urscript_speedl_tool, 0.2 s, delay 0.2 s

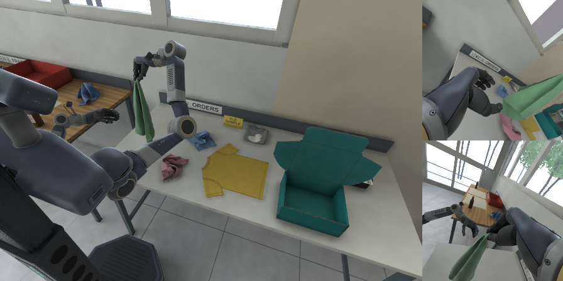R -314 442 908, -44 90 -2, -75 -36 55, 0, tips 14 40 126, 21 51 126, 3 50 126, -13 47 121, -28 49 110. L -496 693 946, 97 17 -20, -20 0 -98, 50, tips 15 -14 125, 21 -79 125, 4 -79 125, -13 -80 122, -28 -81 109. Base. Camera 923, 2 66 75, 100 -4 0

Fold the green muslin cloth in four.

speedl(in_tool([0.003, 0.000, 0.004, 0.05, -0.01, -0.06]), a=5) # right
rq_move(255) # right
set_thumb([0.000, 0.000, 0.000]) # right
set_index([0.000, 0.000, 0.000]) # right
set_middle([0.000, 0.000, 0.000]) # right
set_ring([0.000, 0.000, 0.000]) # right
set_little([0.000, 0.000, 0.000]) # right
speedl(in_tool([-0.002, 0.000, -0.001, 0.00, 0.00, 0.00]), a=5) # left
rq_move(123) # left
set_thumb([0.000, 0.000, 0.000]) # left
set_index([0.000, 0.000, 0.000]) # left
set_middle([0.000, 0.000, 0.000]) # left
set_ring([0.000, 0.000, 0.000]) # left
set_little([0.000, 0.000, 0.000]) # left
set_base([0.000, 0.000, 0.00])
